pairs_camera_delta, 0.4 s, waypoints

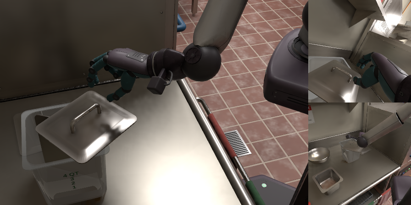R -113 -30 816, -54 57 62, -73 -68 0, 34, tips 15 22 124, 24 71 125, 6 72 125, -10 40 66, -22 39 60. Camera 784, 0 -74 -68

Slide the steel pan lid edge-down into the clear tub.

position x=+32 y=-21 z=+37 rotation rx=+0.7 ry=-31.6 rz=-6.2 grip=+1 thumb thumb_x=+0 thumb_y=+0 thumb_z=+0 middle middle_x=+0 middle_y=-1 middle_z=+0 ring ring_x=+0 ring_y=+0 ring_z=+0 little little_x=+0 little_y=+0 little_z=+0
